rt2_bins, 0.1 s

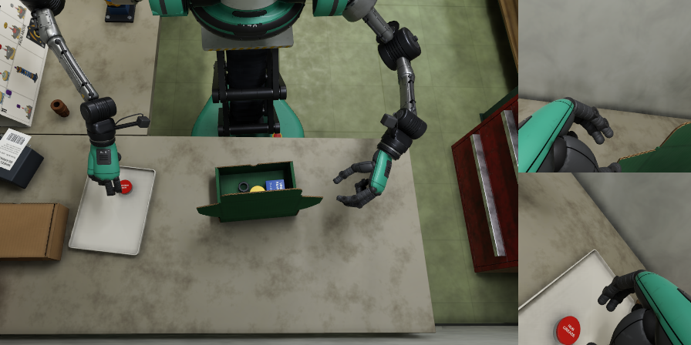R 466 -395 104, 1 -18 -98, 100 3 1, 48, tips 15 15 124, 24 79 125, 6 78 126, -10 40 66, -22 39 59. L 575 195 225, 9 -81 -57, -100 -8 -4, 31, tips 15 -24 124, 23 -70 125, 6 -70 125, -10 -40 66, -22 -39 59. Base. Camera 831 -54 1111, -33 5 -94, 8 100 3

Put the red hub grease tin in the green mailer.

0 127 128 121 128 128 128 123 128 127 128 128 128 128 128 128 128 128 128 128 128 128 128 128 128 128 128 128 128 172 128 128 128 128 128 128 128 128 128 128 128 128 128 128 128 128 128 128
